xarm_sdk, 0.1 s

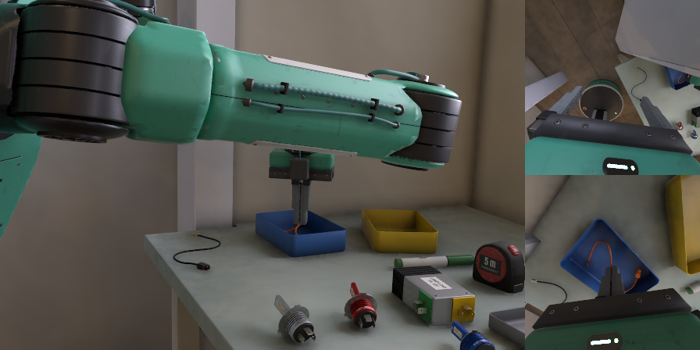R 659 -333 47, 0 0 -100, 9 -100 0, 1. L 605 -38 272, 0 0 -100, 0 -100 0, 110. Camera -456 -581 345, 94 27 -19, 28 -96 2
right.set_servo_cartesian([659.4, -332.9, 47.2, 179.8, -0.2, 5.2])
right.set_gripper_position(6)
left.set_servo_cartesian([605.3, -37.7, 272.4, -179.9, 0.1, 0.0])
left.set_gripper_position(850)

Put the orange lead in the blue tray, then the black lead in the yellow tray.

right.set_servo_cartesian([659.0, -332.0, 23.8, 179.9, -0.3, 4.3])
right.set_gripper_position(0)
left.set_servo_cartesian([605.4, -37.7, 272.5, -179.9, 0.1, 0.1])
